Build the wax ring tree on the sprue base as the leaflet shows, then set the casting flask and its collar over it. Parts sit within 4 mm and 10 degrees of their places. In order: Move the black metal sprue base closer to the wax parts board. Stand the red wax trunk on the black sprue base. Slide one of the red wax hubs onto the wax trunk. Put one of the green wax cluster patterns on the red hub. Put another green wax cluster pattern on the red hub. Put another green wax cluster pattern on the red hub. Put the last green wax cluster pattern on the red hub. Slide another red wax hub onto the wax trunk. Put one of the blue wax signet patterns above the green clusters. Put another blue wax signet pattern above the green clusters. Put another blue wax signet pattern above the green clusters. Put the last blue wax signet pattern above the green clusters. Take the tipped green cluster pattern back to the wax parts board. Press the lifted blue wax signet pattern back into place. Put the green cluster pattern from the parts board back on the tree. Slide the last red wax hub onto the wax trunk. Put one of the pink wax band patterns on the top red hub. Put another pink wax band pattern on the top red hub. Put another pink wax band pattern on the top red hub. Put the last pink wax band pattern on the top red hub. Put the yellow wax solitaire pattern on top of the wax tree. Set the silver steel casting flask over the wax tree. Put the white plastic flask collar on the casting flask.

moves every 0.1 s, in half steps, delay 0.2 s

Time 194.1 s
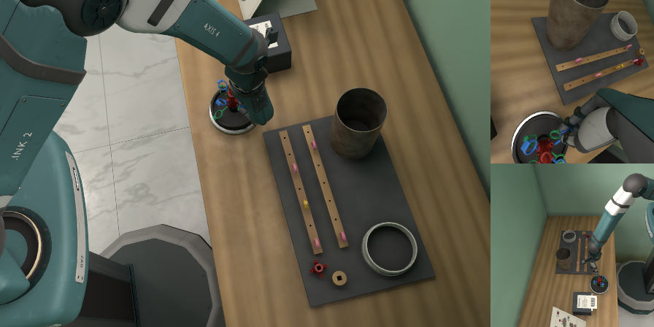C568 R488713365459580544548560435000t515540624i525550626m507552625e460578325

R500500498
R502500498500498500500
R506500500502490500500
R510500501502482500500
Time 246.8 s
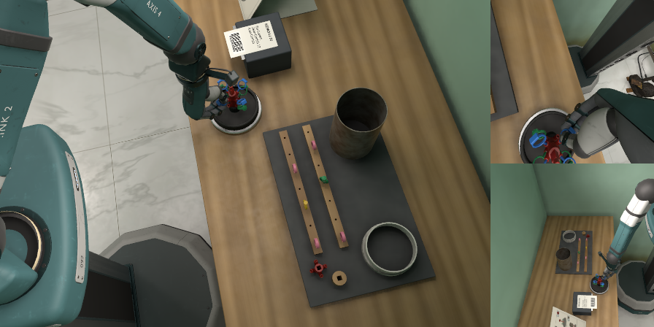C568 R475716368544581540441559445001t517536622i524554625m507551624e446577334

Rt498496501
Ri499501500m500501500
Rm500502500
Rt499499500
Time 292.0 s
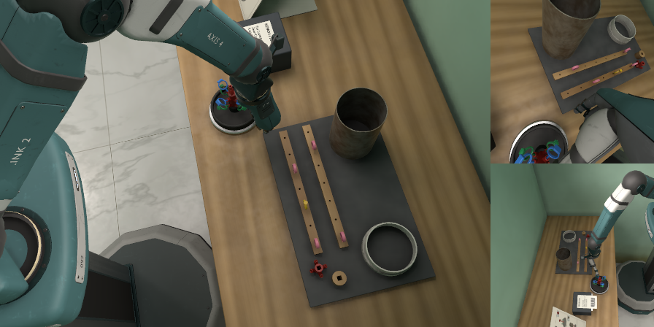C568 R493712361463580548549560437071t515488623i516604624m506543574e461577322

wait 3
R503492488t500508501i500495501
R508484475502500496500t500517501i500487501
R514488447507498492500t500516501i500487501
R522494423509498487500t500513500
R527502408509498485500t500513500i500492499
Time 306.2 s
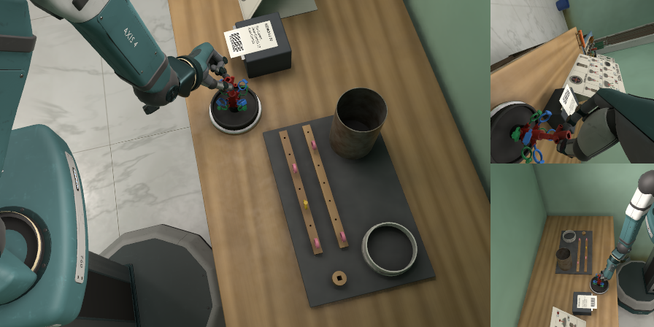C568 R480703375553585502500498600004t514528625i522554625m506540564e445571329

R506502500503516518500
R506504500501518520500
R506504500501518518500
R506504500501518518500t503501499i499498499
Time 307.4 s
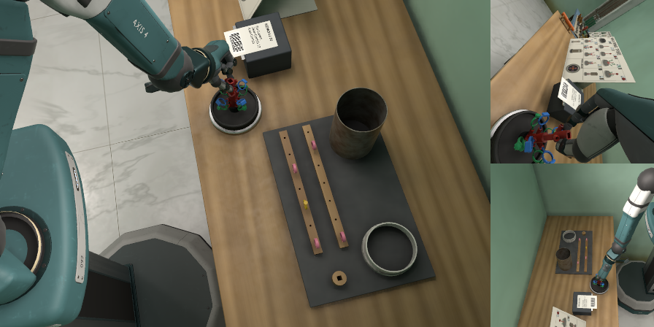C568 R482704375533594494521499598004t516528625i521554625m506540564e446569327

R492506497514488479500t500502500i500495498
R494506498509492483500i499494498
R498506498t500504500
R500508498t500505500i499494498
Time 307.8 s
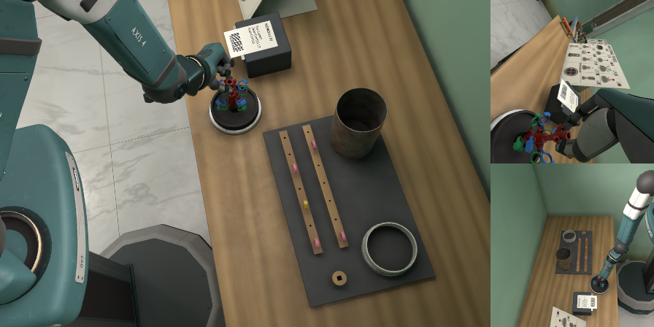C568 R481705375542591501515492599006t516526625i521553625m506540564e447572329

R500508500500500500500i499495498
R500510500
R500510500
R500514500500496496500
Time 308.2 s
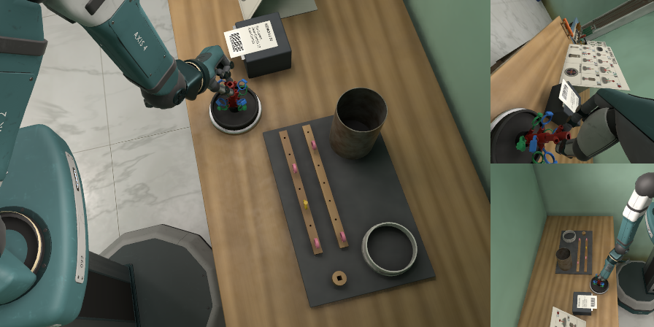C568 R481707375542591502515492599005t515526626i520552625m506540564e448573330

R498518500501494492500
R498518500503494492500
R498512500502496494500
R498508498500498496500
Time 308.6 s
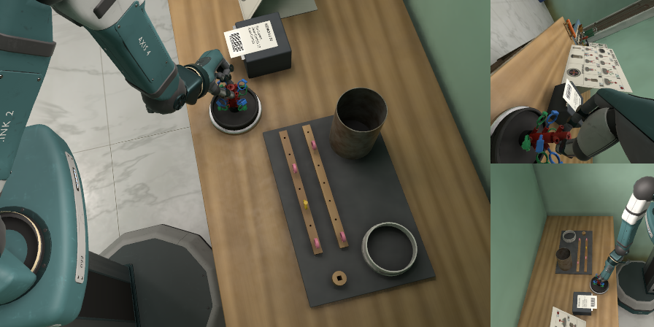C568 R481710375546589504511490599005t515526626i520552625m506540564e449577333

hold
R500502500
R500502500500500500500
Rt500495499i499503500
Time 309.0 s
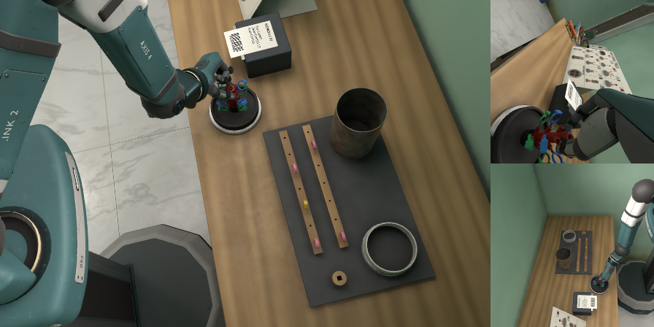C568 R481710375547588504510490599005t515526626i520553625m506540564e449578333

Rt501496499
Rt501496499
Rt500493500i500503500
Rt500498500i501503500
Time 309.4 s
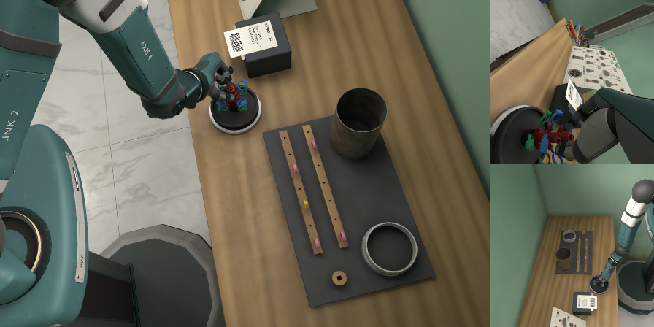C568 R481711375547588504510490599010t515522625i519555625m506540564e449578333

R500498500t500502500
Rt500506500i501503500
Ri501503500
Rt500504500i501503501
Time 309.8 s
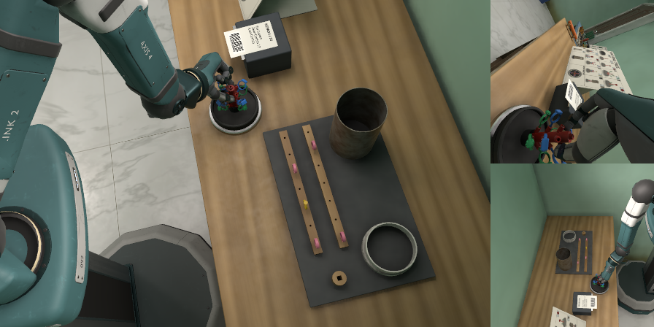C568 R481711375547588504510490599011t515523625i520559624m506540564e449578333

Ri500504501
Ri500504501
hold
hold
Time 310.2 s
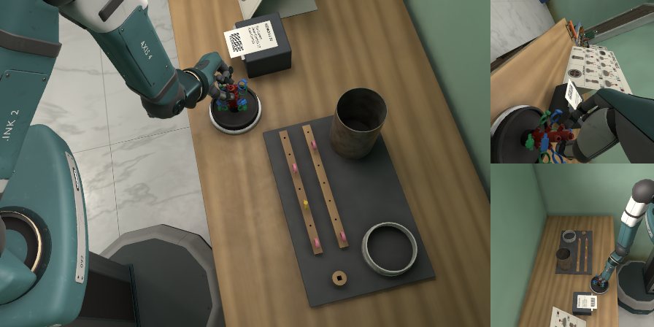C568 R481710375547588504510490599011t515526625i521562625m506540564e449578333

R500482500i500501500
R500466500
R500464500
R500472500
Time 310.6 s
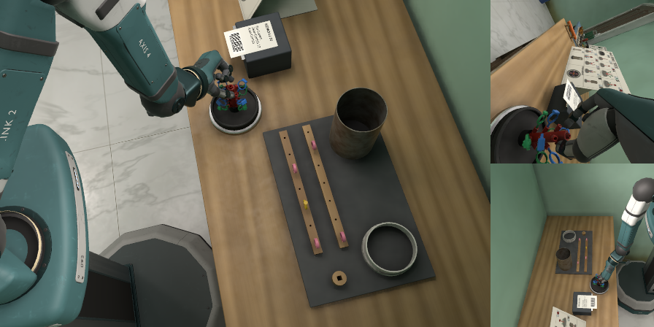C568 R481707375547588504510490599011t515526625i521564626m506540564e448575332

R502484500
hold
hold
hold
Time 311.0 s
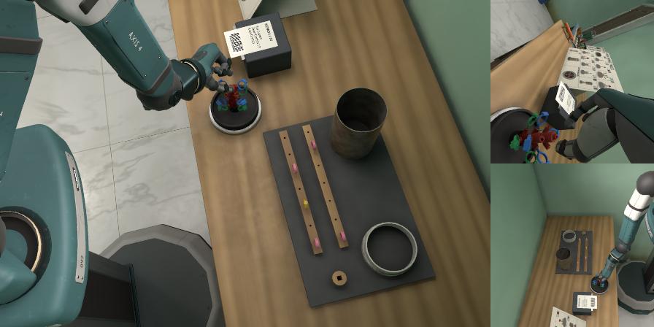C568 R481703375547588504510490599011t515526625i521564626m506540564e447571329

Rt500499500i500502501m500500501
Rt500491501i501511502m499498512
Rt500481502i502527502m499510541
Rt500469500i502527501m500541557
Rt501473498i502526498m501565548
Ri501515497
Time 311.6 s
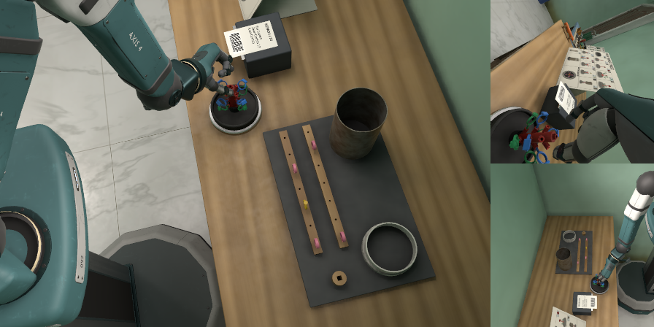C568 R481703375547588504510490599043t515509627i522588628m505547602e447572329

Rt500489497i501512497m501532504
Rm501513499
hold
hold
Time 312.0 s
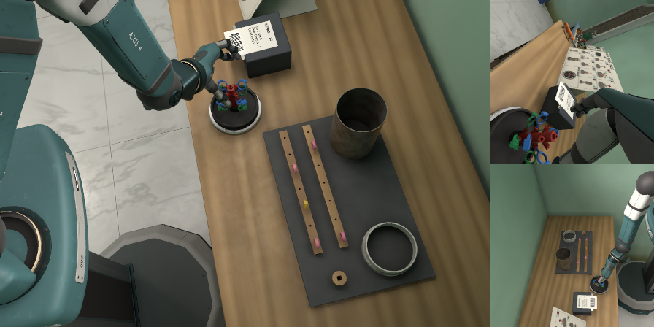C568 R481703375547588504510490599096t516490623i524604625m506603626e447572329

hold
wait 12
R500500496t500502501i500498501m500499500
R507500484502506502500t500516501i500485501m500488500
R518500471504514506500
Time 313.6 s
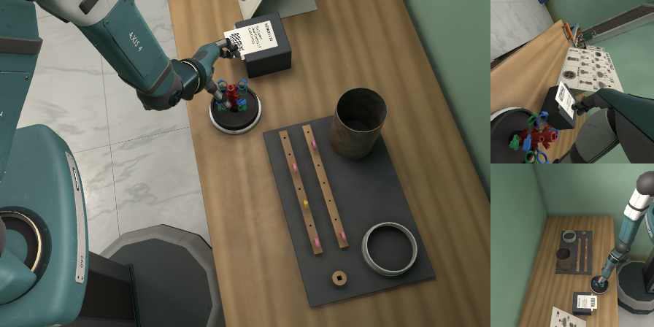C568 R481703375548588504510490599096t515488623i524606624m507606625e447572329

R527504458505522512500t500512501i500488500m500488500
R534508446507530515500t500506500i500490499m500488500
R540510443509532517500t500506499i500488500m500488500
R544514443509534517500t500500498i500488500m500488500
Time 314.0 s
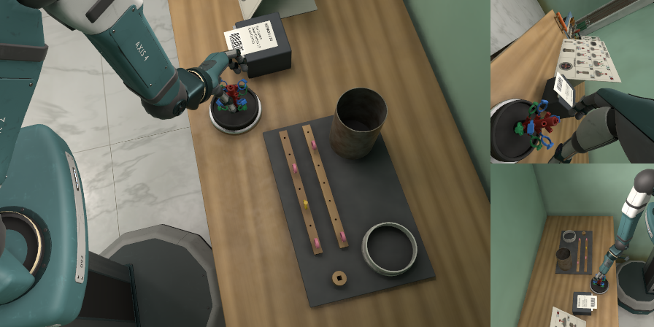C568 R486704367541591501526487596071t515504627i524589625m507592625e451571326

R548520443509534515500t500507499i500488500m500488500
R550522444509534515500t500510500i500488500m500488500
R552524444509534515500i500488500m500488500
R554524444509534513500t500511500i500495500m500489500
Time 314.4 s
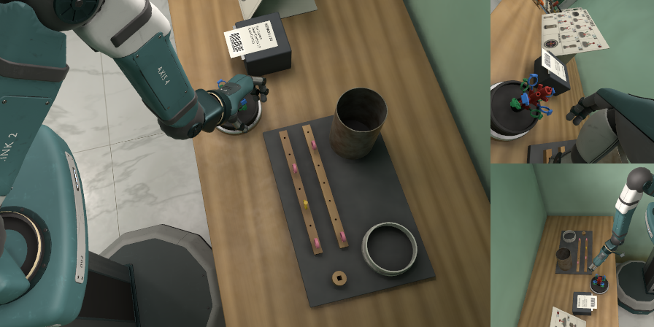C568 R497709354528596498554486583046t515512625i524572625m507575625e459574321

R552524444511536513500t500510500i500495500m500495500
R550520446511536513500t500511500m500496500
R546520445511534513500t500501500
R542518447511532511500t500504499i500496499m500495499
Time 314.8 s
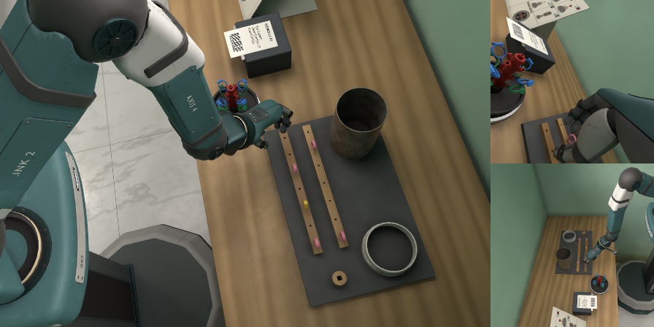C568 R506713344518598500573486567029t515522625i524566625m507567625e467578315

R536518452509528509500i500499500m500499500
R527520462507524509500t500507498i500498499m500498499
R518520473506516506500t500501500i500501500m500501500
R509520483504510502500t500504500i500499500m500498500
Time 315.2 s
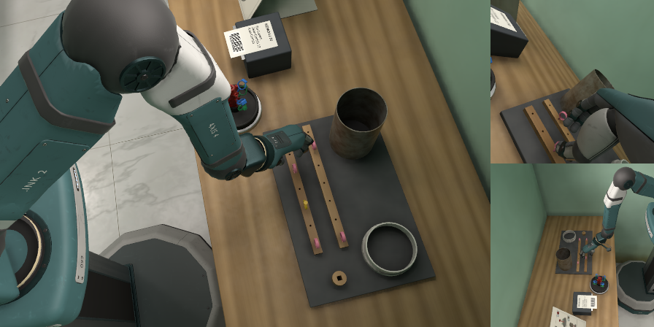C568 R513718334510599504587489548021t515528623i524563625m507564625e473581309

R505512492t501506499i500498500m500497499
R502504496t501508498i499496499m500496499
Rt500499501i500502501m500502501
Ri500504501
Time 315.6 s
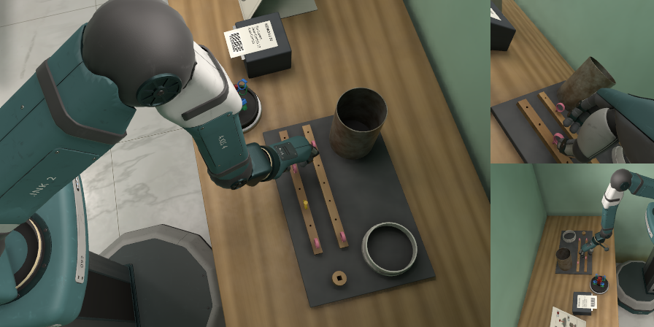C568 R514720333510599505589489545014t516532623i524562625m507562624e475584309

R500502500m500504501
R500512502
R500524502
R500528500
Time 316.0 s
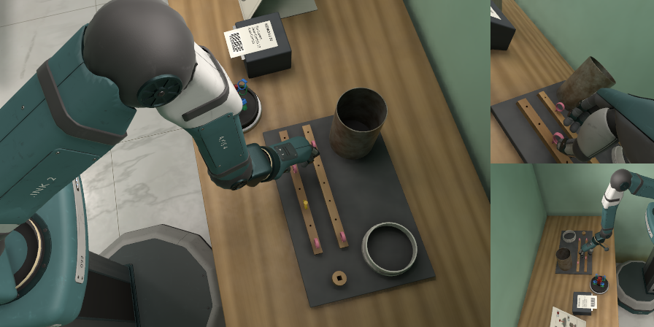C568 R514722333510599505589489545022t515528625i524565626m507565625e476585309

R500526500
R500514500
hold
hold
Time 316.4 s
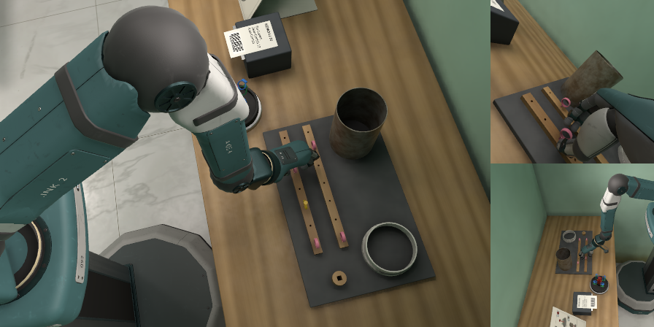C568 R514727333510599505589489545022t515528625i524565626m507565625e478590310

Rt500506500i500494500m500495500
hold
Rt500506500i500494500m500495500
Rt500505500i500494500m500495500
Rt500505500i500494500m500495500
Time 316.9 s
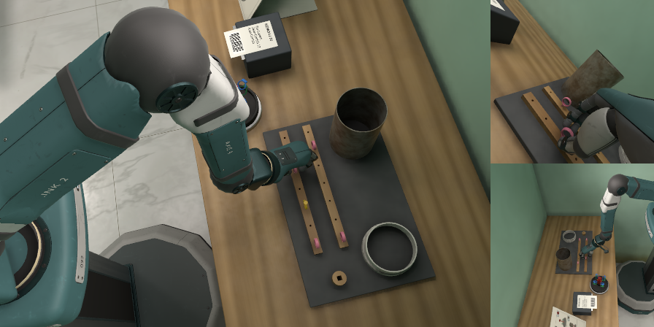C568 R514726333510599505589489545012t515534625i524560626m507561625e478590310

Rt500505500i500494500m500495500
Rt500505500i500493500m500495500
Rt500505500m500495500
Rt500503499i500497499m500499499
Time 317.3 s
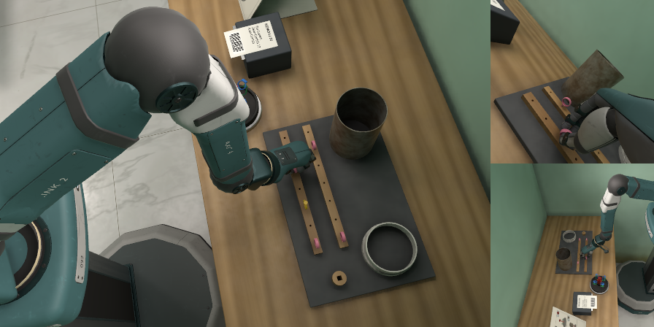C568 R514726333510599505589489545001t515538625i524554626m507555626e478590310

Rt500507497i499496498m499497498
Rt501509496i498495497m499496497
R498498500i499495498
R498494500t501507498
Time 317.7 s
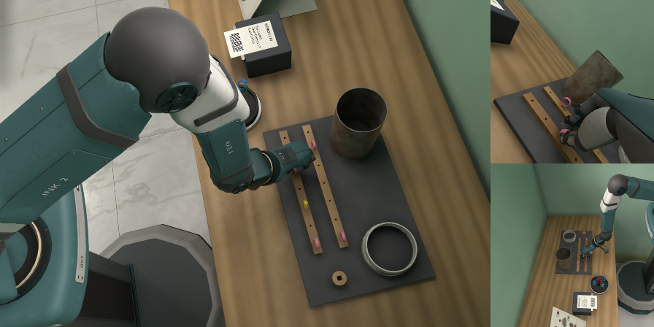C568 R514727333510599505589488545000t515541624i524553626m506555625e478590310

R498486498t501506498
R498480498
R498480500
R500482500
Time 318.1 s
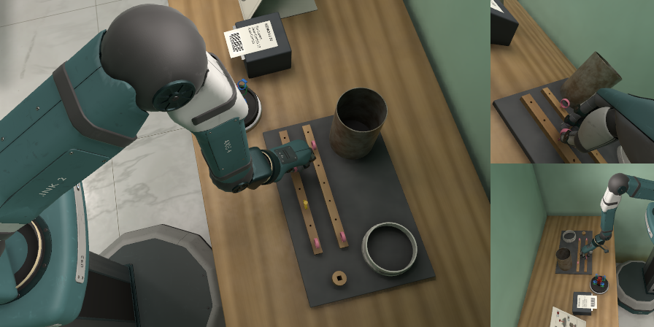C568 R514723333510599505589488545000t515542624i525552625m506554625e477587309

R502488500
hold
hold
hold
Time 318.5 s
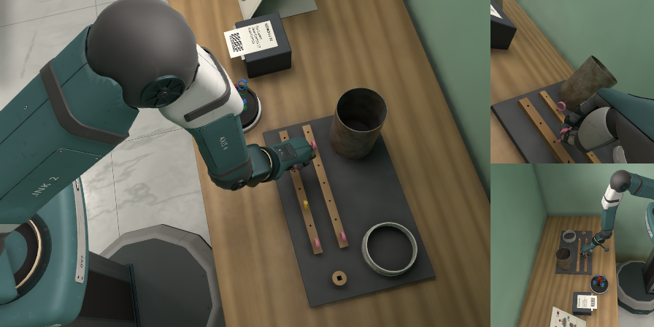C568 R514721333510599505589489545000t515542624i525552625m506554625e476585309

R495486508498496502500
R489472517494490502500
R480466531488480503500
R473466542484472505500
R470468550482468505500
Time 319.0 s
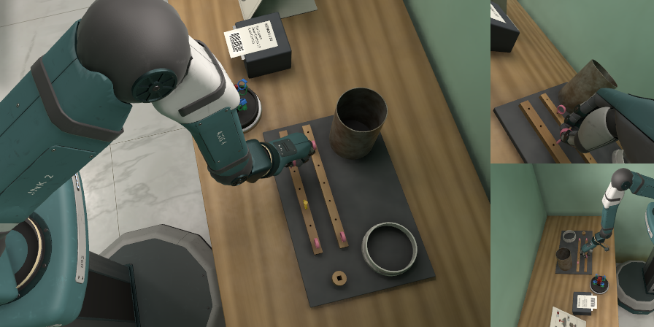C568 R513718335509600503586491550000t515542624i525552625m506554625e472580310

R470472552480466505500
R470476552482466505500
R472480552482468505500
R472482554482468505500
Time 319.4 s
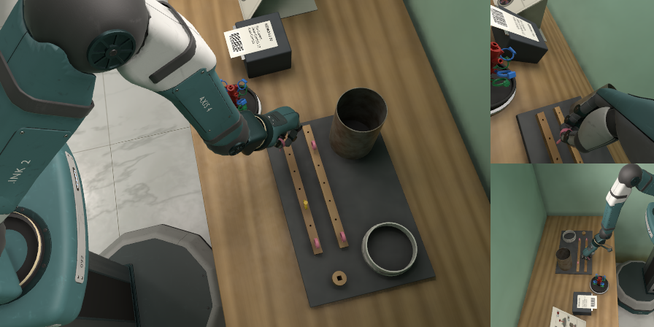C568 R506711345507599490572502570000t515542624i525552625m506554625e464573314

R474484554482466505500
R474484554482466505500i498495498
R476486554482468505500
R478490553482468505500
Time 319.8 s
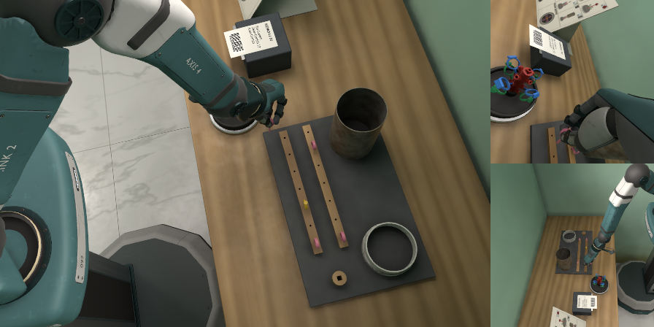C568 R501707355509597478552515584000t515542624i525552625m506554625e458570318

R478492553482466505500
R476492550482466505500
R476492550482466505500
R476494548484468505500
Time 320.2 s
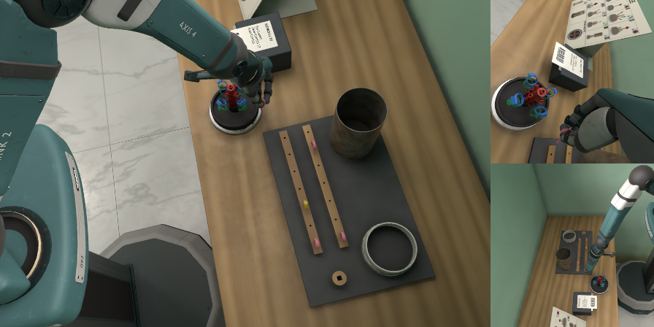C568 R496705366512594467529529591000t515542624i524551625m506554625e454572324

R477496546484468505500
R475496542483466507500
R471496540483466507500
R469498534483466507500
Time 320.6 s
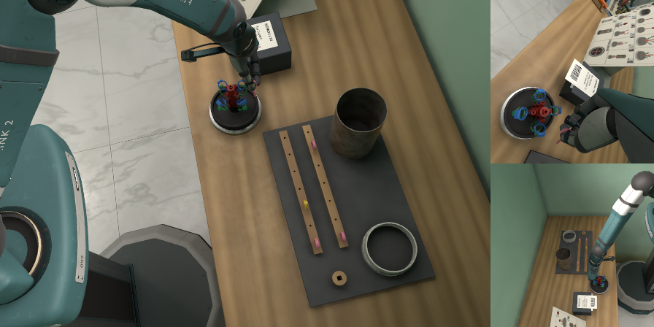C568 R492704375518589459504541591000t515542624i524551625m506554625e451575329

R468500530483466507500
R464500525483466507500
R462500519485468507500
R459502513485468507500
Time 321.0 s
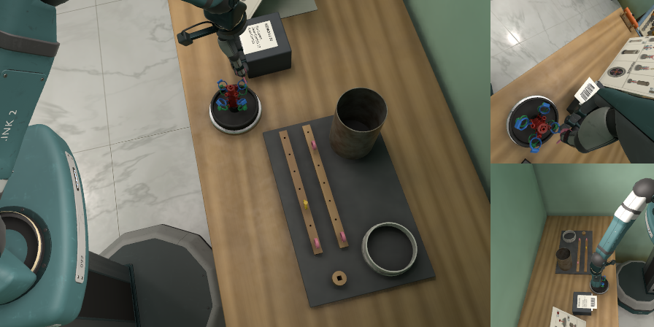C568 R485703382526584453479552583000t515542624i524551625m506554625e448579335

R457504507485468507500
R462506499487472507500
R470508496490478505500
R482510493494486504500
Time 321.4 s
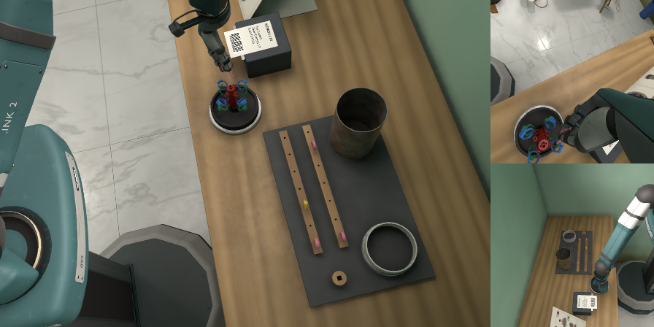C568 R476704384534580451456560567000t515542624i524551625m506554625e444581339

R491510491496492502500
R497506492498496502500
hold
hold
